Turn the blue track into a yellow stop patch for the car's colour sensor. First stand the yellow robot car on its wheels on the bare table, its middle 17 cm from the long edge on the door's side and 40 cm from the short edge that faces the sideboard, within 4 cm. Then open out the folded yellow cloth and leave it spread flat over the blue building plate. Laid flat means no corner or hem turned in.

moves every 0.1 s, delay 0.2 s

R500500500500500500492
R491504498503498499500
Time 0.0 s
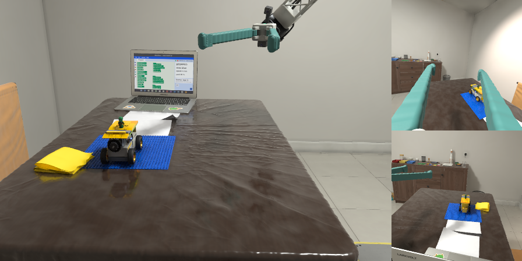C519 R526516492453507412412500547190e649429516

R476511494508496498482
R461517491512494497500
R455520489514493497481
R451522489515493497500
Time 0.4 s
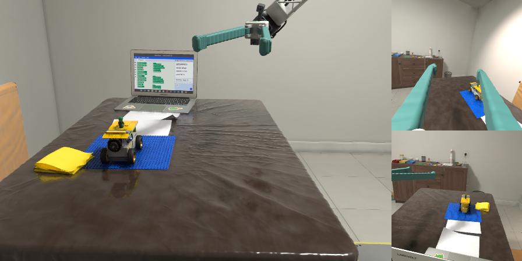C519 R517520490459517410409499541172e642431515

R450522489516494497486
R450522489516495497500
R451521488516495497484
R451523489515494497500
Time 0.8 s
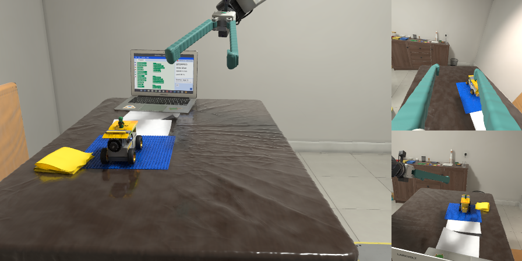C519 R496530486472541413404496529151e625439512

R450522489515494498484
R450522489515495498500
R451521488515494498484
R453521489514494498500
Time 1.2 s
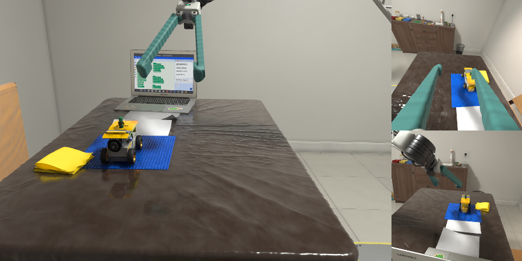C519 R475539482485562423401497516131e604452508

R456520490513495498500
R461517491511496499494
R466515492509496499500
R472513494507496499500
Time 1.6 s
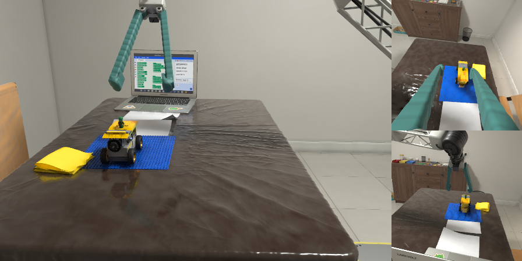C519 R456547478496577437400499506116e582472502

R481509496504498500500
hold
hold
hold
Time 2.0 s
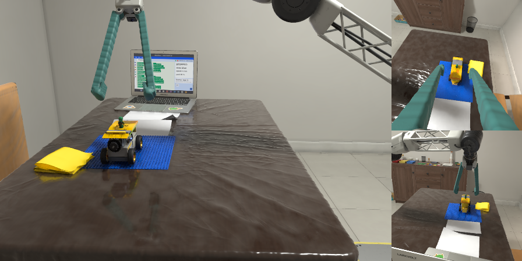C519 R448551476499582443400500502114e570486499

R500510492500500500497
R500521483500500500493
R499530476
R500532475501501500489
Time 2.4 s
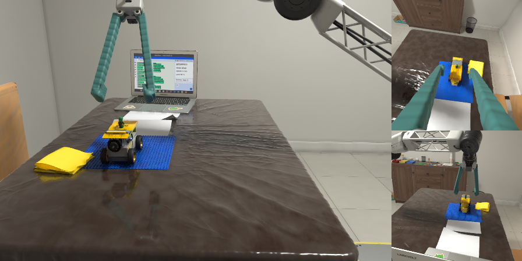C519 R448556472499582442400500502113e571484497

R499533474
R499532476501501501496
R500528481
R501519485
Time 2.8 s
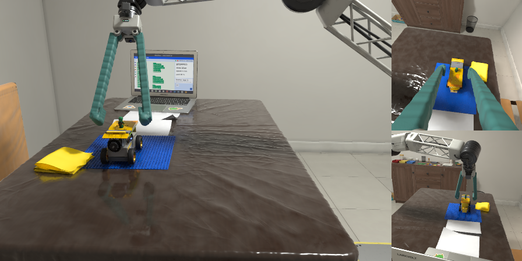C519 R447570462499582442400501503099e573479491

R500510492
hold
R500500500
R500500500500500500460
